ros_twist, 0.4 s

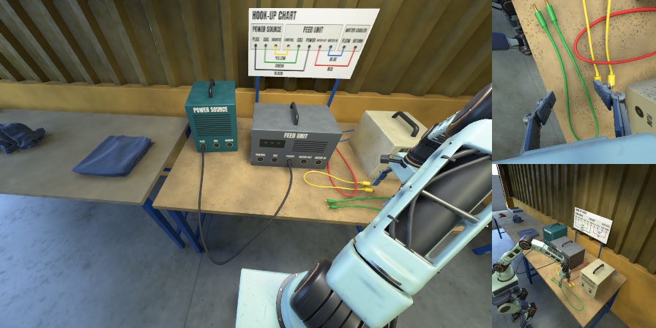R 435 -379 90, 0 1 -100, 100 2 0, 90. Base. Camera 0 142 662, 69 7 -72, 10 -100 0

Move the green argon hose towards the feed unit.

twist: {linear: {x: -0.002, y: -0.007, z: -0.017}, angular: {x: 0.00, y: 0.01, z: 0.02}}
gripper: {position: 0.090}
cmd_vel: {linear: {x: 0.000, y: 0.000}, angular: {z: 0.000}}
